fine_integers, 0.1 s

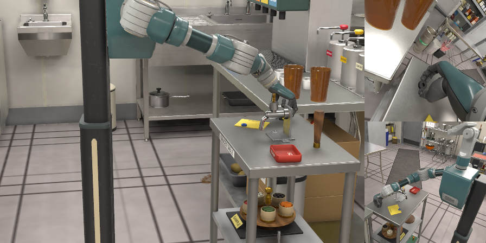R 587 199 17, 0 0 -100, 100 0 0, 24, tips 14 26 125, 24 64 125, 6 66 126, -10 43 56, -22 42 51. Base. Camera 115 -1923 652, 4 95 -30, 100 -4 1
58718,19888,1673,-22158,-22256,12,2397,1409,2595,12453,2376,6414,12543,624,6568,12562,-1007,4305,5597,-2172,4157,5061,0,0,0

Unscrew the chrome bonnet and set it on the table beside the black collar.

58730,19894,3318,-22155,-22258,7,4087,1509,1695,12454,2376,7514,12543,624,7568,12562,-1007,4305,5997,-2172,3958,5561,2,-4,-3
